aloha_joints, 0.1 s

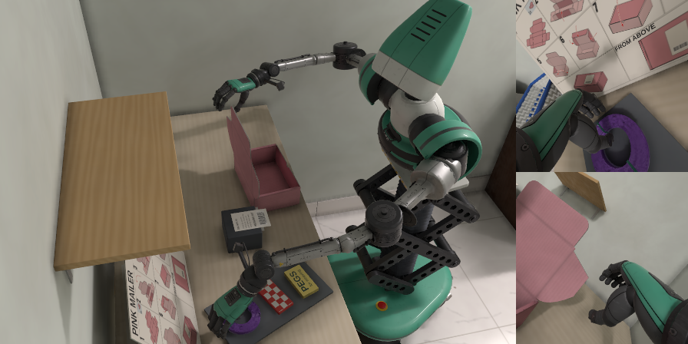R joints 16 75 -5 107 97 -20 -22, 599 -330 199, 58 27 -77, 69 33 64, 61, tips 14 9 124, 21 85 125, 4 85 125, -13 85 121, -27 87 110. L joints 88 36 -85 38 70 -47 26, 738 407 30, -1 0 -100, -95 -30 0, 45, tips 15 -17 124, 21 -77 125, 4 -77 125, -13 -78 122, -28 -80 110. Torso joints 199. Base. Camera 830 1180 1285, -16 -72 -67, -98 22 0
[1.536, 0.628, -1.477, 0.656, 1.214, -0.817, 0.462, 0.47, 0.015, -0.017, 0.124, 0.021, -0.077, 0.125, 0.004, -0.077, 0.125, -0.013, -0.078, 0.122, -0.028, -0.080, 0.110, 0.283, 1.310, -0.084, 1.869, 1.696, -0.347, -0.386, 0.63, 0.014, 0.009, 0.124, 0.021, 0.085, 0.125, 0.004, 0.085, 0.125, -0.013, 0.085, 0.121, -0.027, 0.087, 0.110, 0.199, 0.000, 0.000, 0.000]

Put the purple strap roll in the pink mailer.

[1.520, 0.614, -1.473, 0.632, 1.214, -0.797, 0.455, 0.47, 0.015, -0.017, 0.124, 0.021, -0.077, 0.125, 0.004, -0.077, 0.125, -0.013, -0.078, 0.122, -0.028, -0.080, 0.110, 0.283, 1.310, -0.084, 1.869, 1.696, -0.347, -0.387, 0.63, 0.015, 0.009, 0.124, 0.021, 0.084, 0.125, 0.004, 0.085, 0.125, -0.013, 0.085, 0.121, -0.028, 0.087, 0.110, 0.199, 0.000, 0.000, 0.000]
